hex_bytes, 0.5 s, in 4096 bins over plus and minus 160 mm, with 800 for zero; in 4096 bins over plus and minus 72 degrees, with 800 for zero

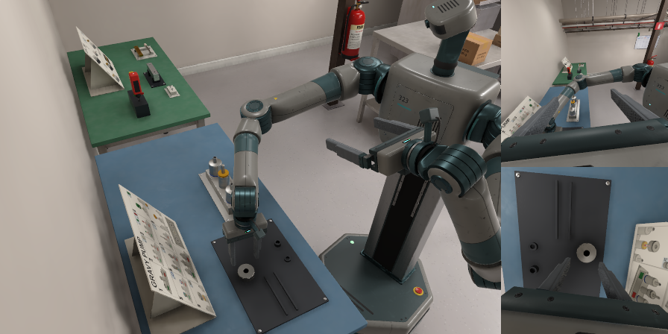R -26 1010 721, -2 100 -4, -93 -4 -36, 69. L 238 499 695, -43 31 85, 88 -9 47, 128. Base. Camera 1076, 0 65 76, 100 1 0

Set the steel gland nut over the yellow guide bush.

8B481A86B82B7DA7CB74D8008057FC800800800000800800800
